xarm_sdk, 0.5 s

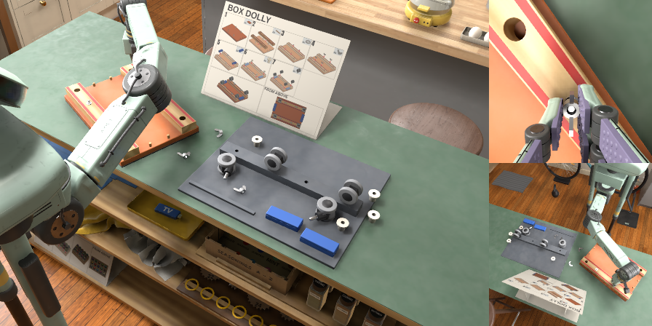R 779 333 953, 0 1 -100, 67 -75 0, 13. Base. Camera -69 -778 1894, 56 45 -69, 65 -76 2
arm.set_servo_cartesian([779.4, 333.4, 953.1, -179.8, -0.5, 41.7])
arm.set_gripper_position(93)
base.move(0.0, 0.0, 0.0)

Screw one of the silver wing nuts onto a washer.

arm.set_servo_cartesian([779.5, 332.5, 953.0, -179.9, 0.0, -26.1])
arm.set_gripper_position(0)
base.move(0.0, -0.1, 0.0)
